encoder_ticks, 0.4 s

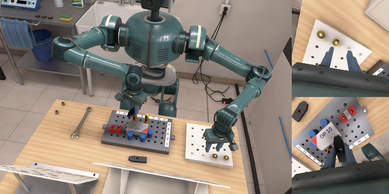R joints 103 21 -104 115 -83 77 -63, 352 -33 110, 1 -1 -100, -42 -91 1, 25. L joints 73 64 -81 100 -98 86 -129, 452 345 49, -1 0 -100, 28 -96 0, 38. Torso joints 419. Base. Camera 1059 107 874, -72 -9 -68, -16 99 5
3220,2290,864,3361,1100,2926,1331,25,2884,2780,1128,3180,937,3023,584,38,419,0,0,2048

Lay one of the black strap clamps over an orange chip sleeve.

3184,2168,889,3275,1093,2934,1091,1,2867,2780,1123,3133,926,2997,551,38,419,0,0,2048
